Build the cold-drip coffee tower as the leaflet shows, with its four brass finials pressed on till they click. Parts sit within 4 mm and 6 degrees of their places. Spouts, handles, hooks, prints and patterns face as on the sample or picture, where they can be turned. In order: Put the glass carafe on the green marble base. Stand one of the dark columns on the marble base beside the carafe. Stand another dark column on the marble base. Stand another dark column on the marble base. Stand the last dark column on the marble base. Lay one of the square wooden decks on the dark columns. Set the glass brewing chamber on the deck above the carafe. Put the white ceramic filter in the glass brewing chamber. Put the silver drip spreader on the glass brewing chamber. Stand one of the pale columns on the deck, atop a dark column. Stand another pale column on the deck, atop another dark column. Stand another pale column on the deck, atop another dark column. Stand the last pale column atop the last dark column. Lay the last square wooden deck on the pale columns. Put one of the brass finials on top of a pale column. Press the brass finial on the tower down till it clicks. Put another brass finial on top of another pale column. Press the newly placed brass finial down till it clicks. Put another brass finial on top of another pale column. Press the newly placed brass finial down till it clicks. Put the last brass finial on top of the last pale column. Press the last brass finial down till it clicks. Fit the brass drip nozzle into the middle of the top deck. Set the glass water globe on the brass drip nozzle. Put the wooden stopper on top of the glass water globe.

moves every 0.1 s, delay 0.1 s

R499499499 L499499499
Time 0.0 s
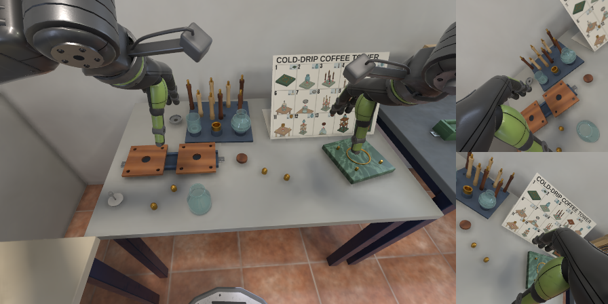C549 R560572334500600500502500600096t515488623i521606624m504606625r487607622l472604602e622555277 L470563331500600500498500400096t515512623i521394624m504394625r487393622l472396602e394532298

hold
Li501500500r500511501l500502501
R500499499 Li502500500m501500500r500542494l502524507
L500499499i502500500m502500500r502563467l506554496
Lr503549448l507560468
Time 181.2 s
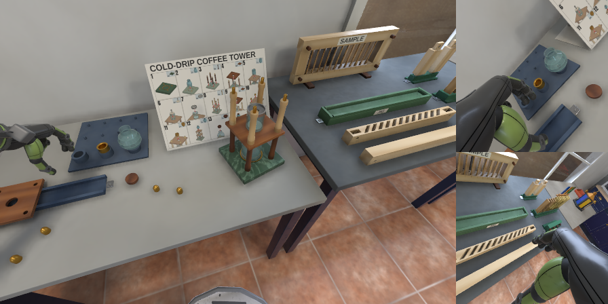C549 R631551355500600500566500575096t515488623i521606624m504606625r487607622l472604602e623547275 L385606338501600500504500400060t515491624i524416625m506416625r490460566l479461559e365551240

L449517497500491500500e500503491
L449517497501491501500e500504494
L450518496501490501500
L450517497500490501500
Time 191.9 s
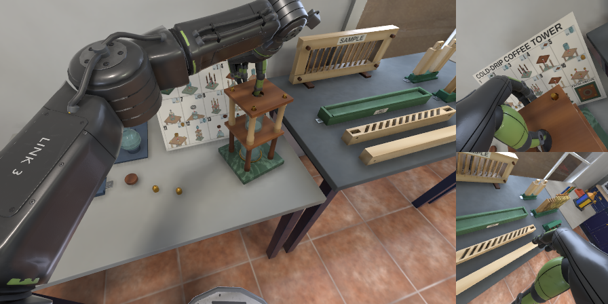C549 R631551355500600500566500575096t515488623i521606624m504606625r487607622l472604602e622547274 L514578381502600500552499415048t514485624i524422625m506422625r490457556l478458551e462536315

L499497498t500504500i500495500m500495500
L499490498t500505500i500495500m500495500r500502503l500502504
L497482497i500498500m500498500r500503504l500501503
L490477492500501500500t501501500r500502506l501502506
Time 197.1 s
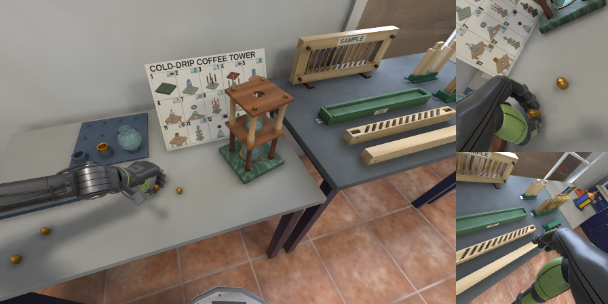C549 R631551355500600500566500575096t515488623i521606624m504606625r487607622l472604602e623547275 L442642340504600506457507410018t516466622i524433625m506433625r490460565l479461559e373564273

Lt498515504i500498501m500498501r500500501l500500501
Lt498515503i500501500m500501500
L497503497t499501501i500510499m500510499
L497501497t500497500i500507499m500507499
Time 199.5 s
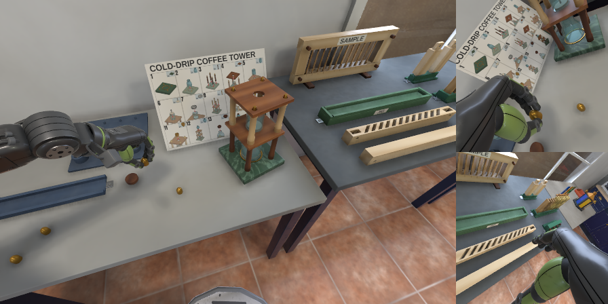C549 R631551355500600500566500575096t515488623i521606624m504606625r487607622l472604602e623547275 L444602341503600506450507414010t515465624i523441625m506440625r490458556l478458551e370551269

L526452507500505500500
L535457509500505500500i498511496
L541464512500505500500
L546471513500505500500
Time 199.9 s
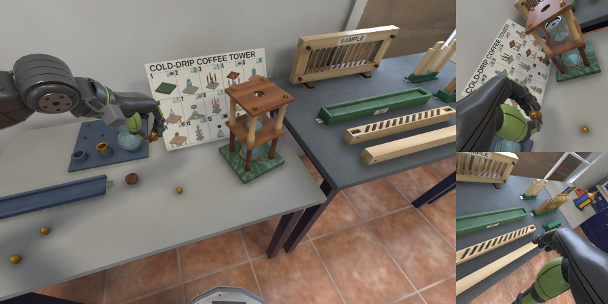C549 R631551355500600500566500575096t515488623i521606624m504606625r487607622l472604602e623547275 L458584345503600506443507418010t516465623i523440625m505441624r490457556l478458551e377543282

L549476514500505499500e532483539
L550480515500505499500e537483538
L550481515500505500500e540486536
L551482514500505500500t500481493e543487533
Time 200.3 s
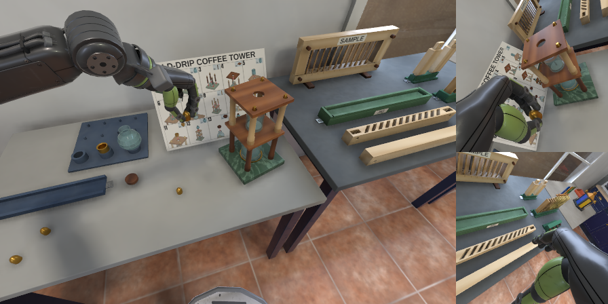C549 R631551355500600500566500575096t515488623i521606624m504606625r487607622l472604602e623547274 L480575351504600505437506422010t516465623i523440625m505441624r490457556l478458551e393537298

L550482515501505499500e543487528
L550482515501505499500
L550482514501504500500
L550481514501504500500
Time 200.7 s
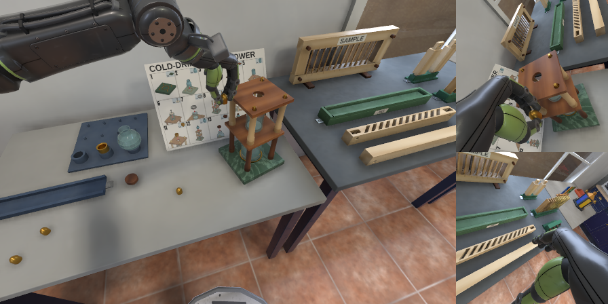C549 R631551355500600500566500575096t515488623i521606624m504606625r487607622l472604602e623547274 L502568358504600504432506427010t515465623i523440625m505441624r490457556l478458551e412532309

L550481515501505499500
L550482515501505499500
L549485514501504500500e556493508
L548493514501503500500e555496504
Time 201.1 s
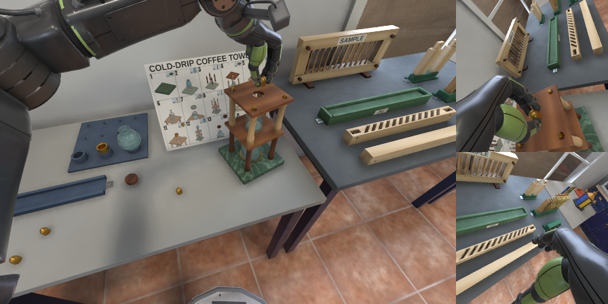C549 R631551355500600500566500575096t515488623i521606624m504606625r487607622l472604602e623547274 L524561364504600504427506432010t515465623i523440625m505441624r490457556l478458551e435529314

L540503512501502499500e547503503
L523513507
L507516502
L499510500t501483494
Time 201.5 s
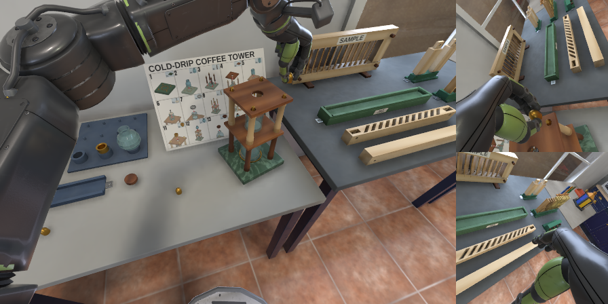C549 R630551355500600500566500575096t515488623i521606624m504606625r487607622l472604602e622547274 L536565368505600504426507433010t515465623i523440625m505441624r490457556l478458551e447531315

L498503499t500489496i499508497m500507497
hold
Li499507497
Lt500487496i499506498
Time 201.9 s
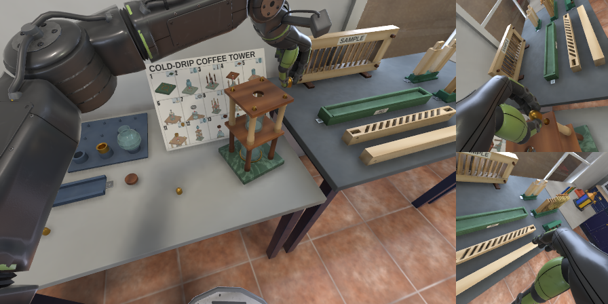C549 R631551355500600500566500575096t515488623i521606624m504606625r487607622l472604602e622547274 L536566368505600505426507433010t514466623i524441625m505441624r490457556l478458551e447532316

hold
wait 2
L498499499
hold
hold
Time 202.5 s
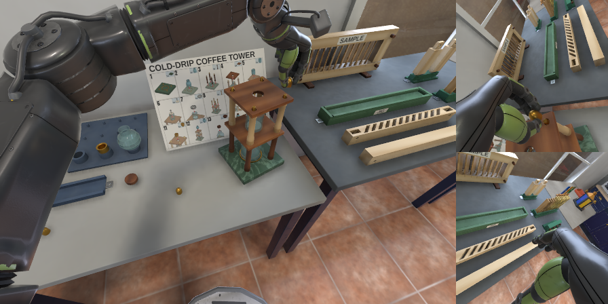C549 R631551355500600500566500575096t515488623i521606624m504606625r487607622l472604602e622547274 L536566368505600505426507433010t514466623i524441625m505441624r490457556l478458551e447532316

L498503498502500499500
L498509498503500498500
L498512498503500498500
L498511498502500499500
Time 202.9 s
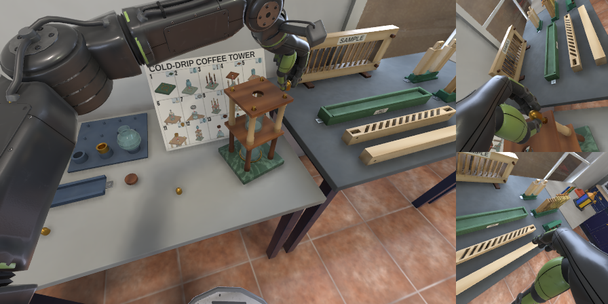C549 R631551355500600500566500575096t515488623i521606624m504606625r487607622l472604602e622547274 L536570368507599508426511434010t514466623i524441625m505441624r490457556l478458551e444534316

L499511498
L499511499
L499511499t501488497
L498511499
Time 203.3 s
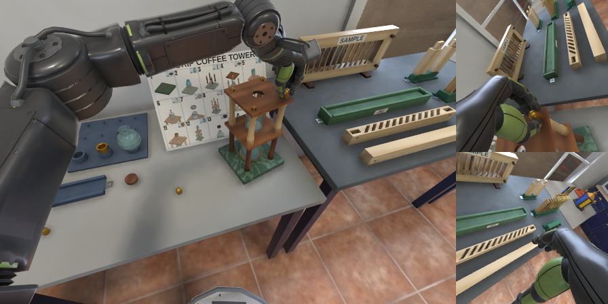C549 R631551355500600500566500575096t515488623i521606624m504606625r487607622l472604602e622547274 L536575368508599509426512434010t514466624i524441625m505441624r490457556l478458551e443536317

L498513499t502487496i499507498m500508497
L499518499t502485495i498508497m500509496e502505501
L499518500t503482493i498510496
Lt503482493
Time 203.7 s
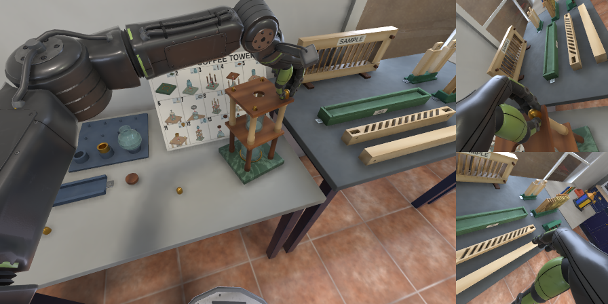C549 R631551356500600500566500575096t515488623i521606624m504606625r487607622l472604602e623547276 L536575369508599510426513434008t514463622i524440625m505439625r490457556l478458551e443536318

L499517501m500511495
hold
hold
hold
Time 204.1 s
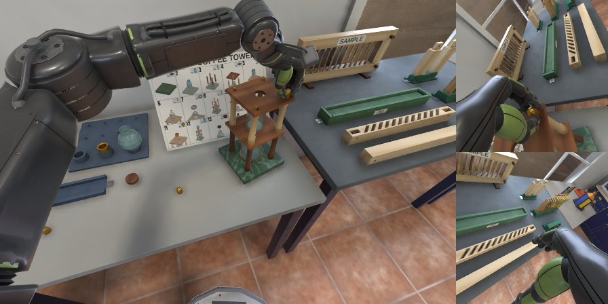C549 R631551356500600500566500575096t515488623i521606624m504606625r487607622l472604602e623547275 L536575369508599510426513434007t515460621i525438625m505438625r490457556l478458551e443536318

L499508500t502490497i498509497m501509496
L499500501t501497499i499503499m500503499
L499493501498500501500t500501500i500499500m500499500
L499488499498500501500t500502500i500497500m499497500
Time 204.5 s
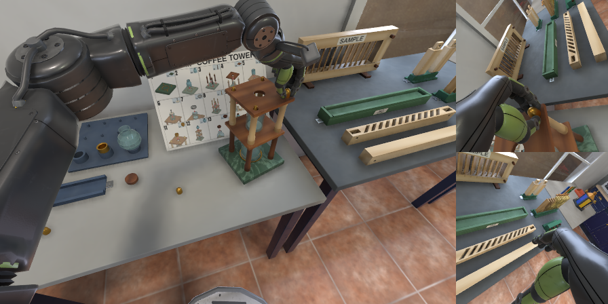C549 R631552355500600500566500575096t515488623i521606624m504606625r487607622l472604602e622547274 L536575368507599508426510434010t515462622i525438626m505437626r490457556l478458551e444536317

L499482498498500501500
L499482497498500501500
L499489498
L499496499
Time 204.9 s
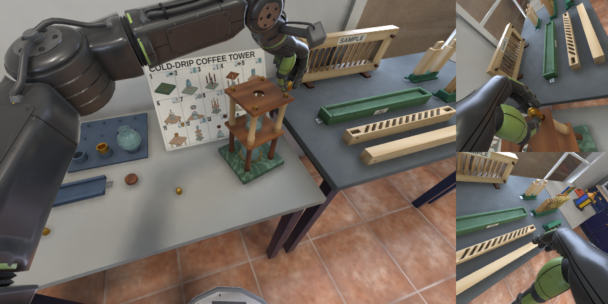C549 R631551355500600500566500575096t515488623i521606624m504606625r487607622l472604602e622547274 L536569368506600505426507433013t515463622i525435626m504435625r490457556l478458551e446533316

Lt500501500i500499500r500501501l500500501
Lt500504502i499499500m501500500r500502504l500501504
Lt500506502r500501503l500501503
Lt500506502i499500500m501500500r500501506l501502505
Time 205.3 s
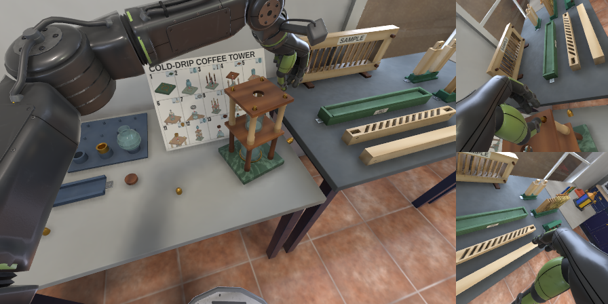C549 R631551355500600500566500575096t515488623i521606624m504606625r487607622l472604602e622547274 L536569368506600505426507433017t515467623i524434626m505435625r490458559l478459554e446533316

Lt500505501l500500503
Lr500500504l500500503
Lm501500500r500500502l500500502
Lr500500502
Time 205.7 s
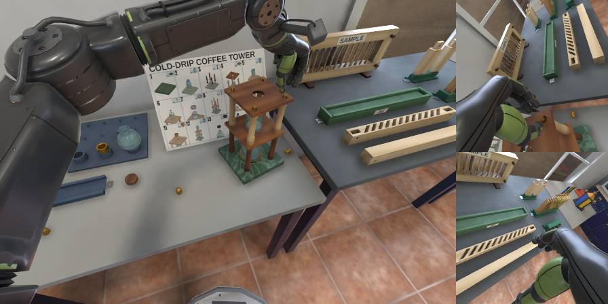C549 R631551355500600500566500575096t515488623i521606624m504606625r487607622l472604602e622547274 L535569368506600505426507433022t515471624i524434626m506435625r490459564l478460558e446533316

hold
Lr500501501l501500501
Lr500501501
Ll501501501
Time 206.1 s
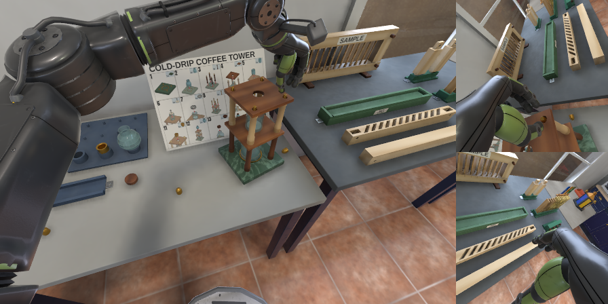C549 R631551355500600500566500575096t515488623i521606624m504606625r487607622l472604602e622547274 L535569368506600505426507433022t515471624i524434626m507435625r490460565l479460559e446533316

hold
hold
Ri499500500m500495500r500499500
Ri497500500m500471496r500482501l500495503
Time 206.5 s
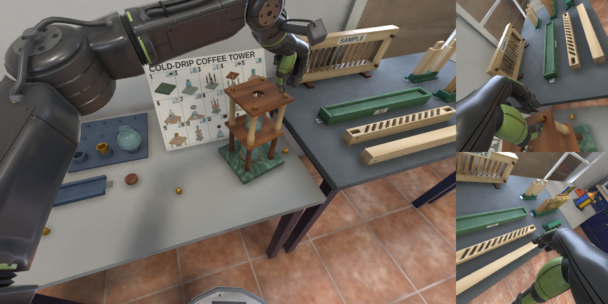C549 R631551355500600500566500575096t515488623i521606624m504605625r487606622l472604602e622547274 L535569368506600505426507433022t515471624i524434626m507435625r490460566l479461560e446533316

Ri496500500m501447477r501452490l503467506
Ri495500500m502449460r502438461l507440489
Rm502471456r502458450l507444459
Rm501490473r501485463l502473455
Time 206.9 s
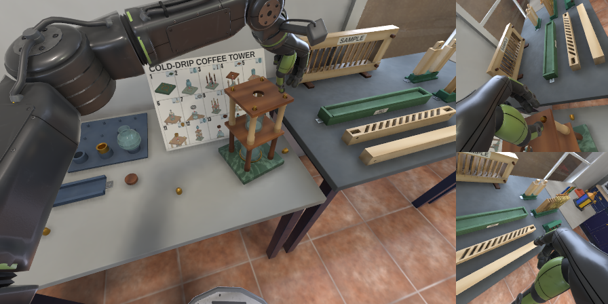C549 R631551355500600500566500575073t515488623i515605624m506546586r489541586l478543590e622547274 L535569368506600505426507433022t515471624i524434626m507435625r490460566l479461560e446533316

Rr501499482l501496474
Rm500499497
Rr500500495l501500498
Rr500500498
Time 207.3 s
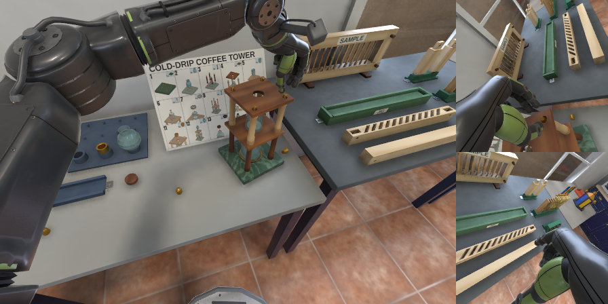C549 R631551355500600500566500575072t515488623i515605624m506543575r490540567l479539563e622547274 L535569368506600505426507433022t515471624i524434626m507435625r490460566l479461560e446533316

Rl500500498
R497500499t500508502i500486502l500500497 L499496499
R490505501500499500500t500512502i500483502 L498488499
R481511504500497499500t500512501i500485501 L492480497
R471517506500492499500t500510500i500489500 L478477493500499500500
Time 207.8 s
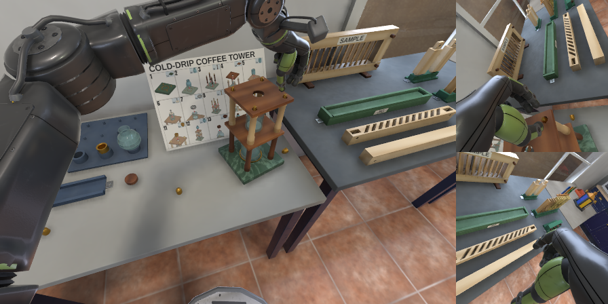C549 R628553356500600500565500576055t515497625i515591626m506543574r490540567l479539560e622548274 L535566368506600505426507433022t515471624i524434626m507435625r490460566l479461560e445531316

R465522508500486498500t500509500i500489500 L463480489500497500500e466487495
R464523508500483497500t500510500i500489500 L452487487500496500500e455490493
R465522508500482497500t500510500i500489500 L447494485499496500500e451495491
R465522508499481498500t500509500i500494500 L446498485499496500500
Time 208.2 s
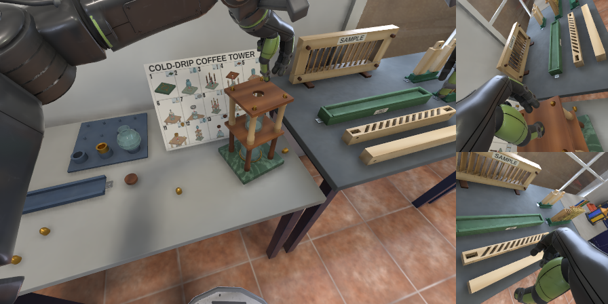C549 R614563359504600500548498588036t515509625i515577626m506543574r490540567l479539560e623552274 L519559364505600506429508430022t515471624i524434626m507435625r490460566l479461560e427527313

R466523508499481498500t500509500i500494500 L447498485499496501500
R466523508500481498500t500509500 L447497485500496501500
R466522507500481497500t500504499i500492499r500500499 L447497485500496500500
R466522507500481497500i500499500 L446497485499496500500e457504477
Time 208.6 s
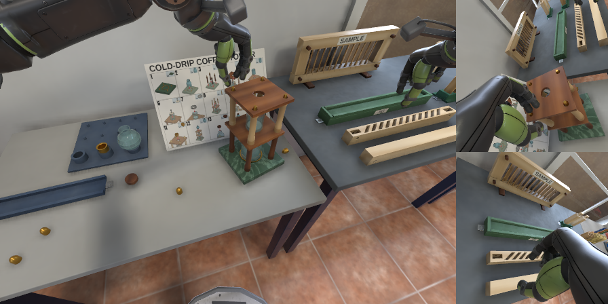C549 R600573363508600501521498598021t515520625i515570626m506543574r490540566l479539560e622556276 L497559358505600506433508426022t515471624i524434626m507435625r490460566l479461560e406529305

R466522508500482497500t500503500i500501500 L447498485499496500500e459504474
R466522508500482498500 L449498486500497500500e462506473
R466522508500481498500 L455498487500498500500
R466523508499481497500 L465498490499498501500
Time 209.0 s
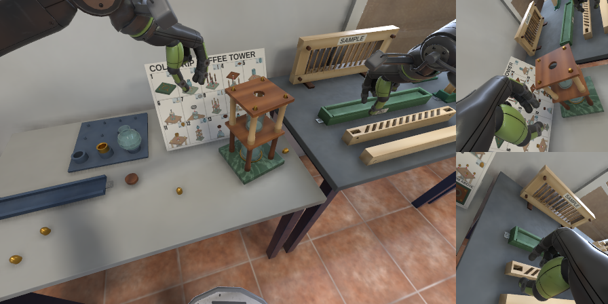C549 R586583367512599503494498600018t515523625i515569626m506543574r490540566l479539559e619561280 L475558352505600506437508422022t515471624i524434626m507435625r490460566l479461560e390532294

R467524508499482497500 L477499493499499501500
R467525508500482498500 L490498497
R467527508500483498500
R467533509500487498500
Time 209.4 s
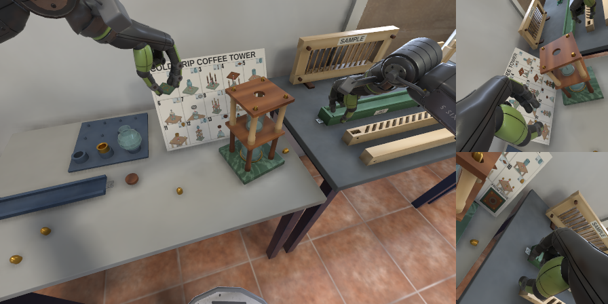C549 R572594371515599506467499594017t516524625i515570626m506543574r490540566l479539559e614565285 L467558350504600505438507422022t515471624i524434626m507435625r490460566l479461560e387533291

R467539509500491499500 L500499499
R469544509
R474546510
R478546509
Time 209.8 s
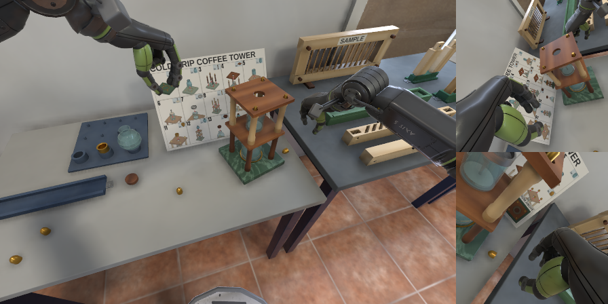C549 R559612376515599507457501590017t516524625i515570626m506543574r490540566l479539559e607573291 L467558350504600505438507422022t515471624i524434626m507435625r490460566l479461560e387533291

R482542507501500500500
R487532505
R492520503
R496509501
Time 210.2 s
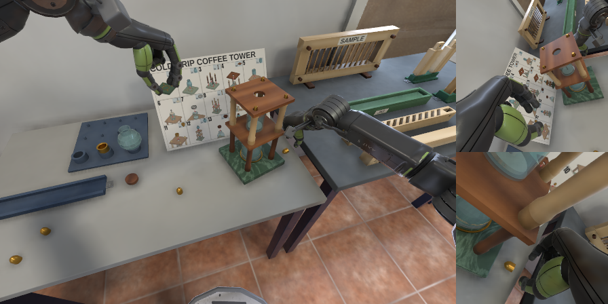C549 R552628379515599507457500590017t516524625i515570626m506543574r490540566l479539559e601580293 L467558350504600505438507422022t515471624i524434626m507435625r490460566l479461560e387533290

hold
hold
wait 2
R501498499
R502498499 L501499499
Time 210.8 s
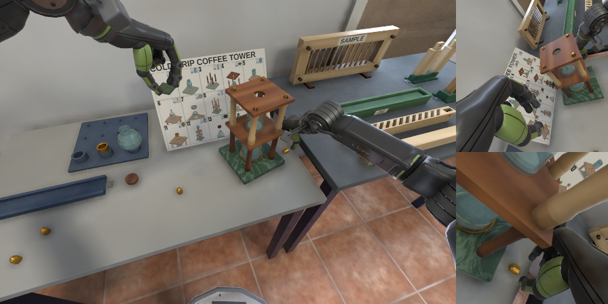C549 R551630379515599507457500590017t516524625i515570626m506543574r490540566l479539559e601580293 L467558350504600505438507422022t515471624i524434626m507435625r490460566l479461560e387533290

hold
L501499499
hold
hold
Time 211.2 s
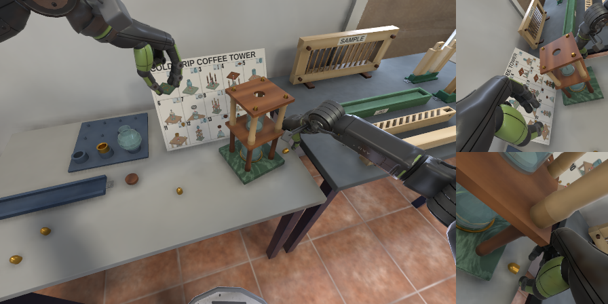C549 R552630379515599507457500590017t516524625i515570626m506543574r490540566l479539559e601580293 L467558350504600505438507422022t515471624i524434626m507435625r490460566l479461560e387533291

R498506499
R495513499
R495517498
R497516498
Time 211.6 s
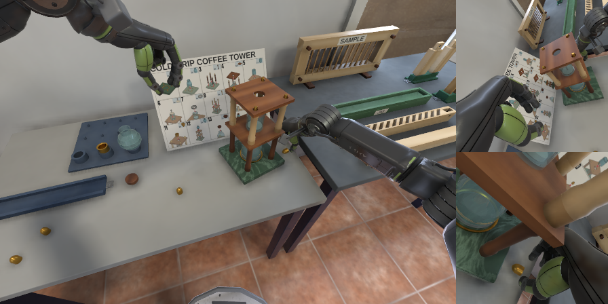C549 R550634379515599507457500590017t516524625i515570626m506543574r490540566l479539559e600582293 L467558350504600505438507422022t515471624i524434626m507435625r490460566l479461560e387533291

R499514499
R499511499
R500506499
hold
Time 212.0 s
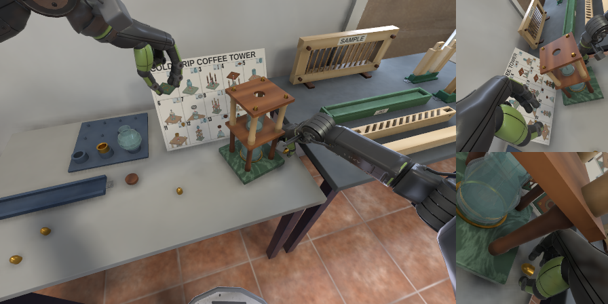C549 R550640379515599507457500590017t516524625i515570626m506543574r490540566l479539559e599584293 L467558350504600505438507422022t515471624i524434626m507435625r490460566l479461560e387533291

hold
Rt500506500i500494500
hold
Rt500506500i500494500
Rt499505500i500494500
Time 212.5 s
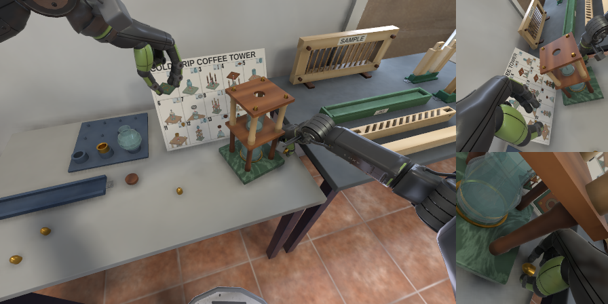C549 R550639379515599507457500590009t516530625i515564626m506543574r490540566l479539559e599584293 L467558350504600505438507422022t515471624i524434626m507435625r490460566l479461560e387533291

Rt499505500i500494500
Rt499503500i500498500
Rt501505498i501495498m500500499
Rt501509497i501490497m500500497r500500497l500501498
